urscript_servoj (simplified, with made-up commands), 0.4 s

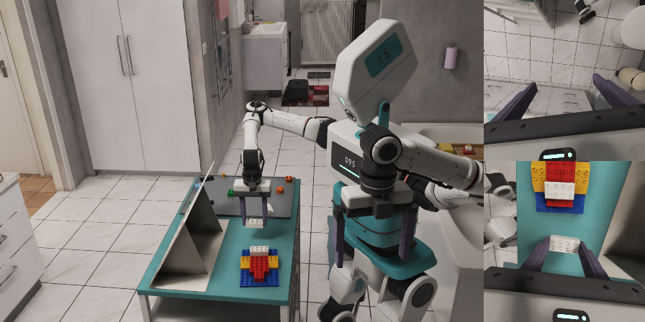R joints 105 60 -110 124 -88 80 6, 369 -250 85, -1 -1 -100, 83 -56 0, 62. L joints 149 54 -123 75 -63 115 -93, 420 421 399, 0 0 -100, -94 34 0, 128. Torso joints 386. Base. Camera 971 1015 1016, -37 -82 -44, -90 43 -6
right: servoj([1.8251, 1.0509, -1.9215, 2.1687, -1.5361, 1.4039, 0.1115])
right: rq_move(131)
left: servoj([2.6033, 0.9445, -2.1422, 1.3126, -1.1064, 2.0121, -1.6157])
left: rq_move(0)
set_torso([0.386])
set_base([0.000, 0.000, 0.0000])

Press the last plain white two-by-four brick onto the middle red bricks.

right: servoj([1.7848, 0.7421, -1.8659, 2.0110, -1.4862, 1.3715, 0.1868])
right: rq_move(150)
left: servoj([2.6035, 0.9456, -2.1421, 1.3134, -1.1059, 2.0121, -1.6153])
set_base([0.000, 0.000, -0.0001])
